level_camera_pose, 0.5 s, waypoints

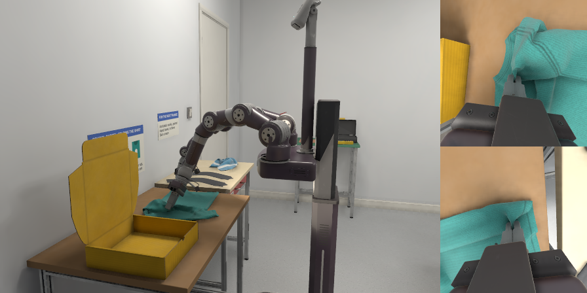R -225 550 1833, -17 98 6, 29 0 96, 5. L -242 542 1512, -40 81 -42, 20 53 83, 4. Base. Camera 580, 0 16 99, 100 0 0
R444637708483598506529500596005 L439636628460581458520553583004 B500500500

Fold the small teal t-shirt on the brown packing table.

R444637708483598506529500596007 L440636628461582459520552583000
